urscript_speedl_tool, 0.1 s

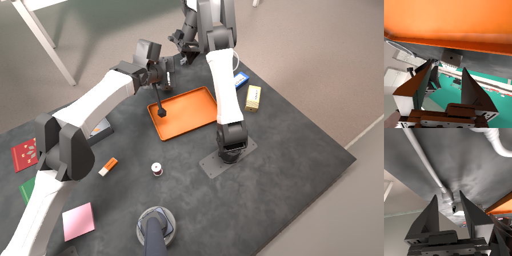R -20 609 719, -36 90 -22, 53 1 -85, 51. L -99 588 553, 21 65 73, -98 18 12, 69. Camera 630, 0 85 52, 100 0 0

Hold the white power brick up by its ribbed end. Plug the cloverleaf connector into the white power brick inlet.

speedl(in_tool([0.000, 0.000, 0.000, 0.00, 0.00, 0.00]), a=5) # right
rq_move(82) # right
speedl(in_tool([0.027, 0.004, 0.052, 0.00, 0.00, 0.00]), a=5) # left
rq_move(20) # left
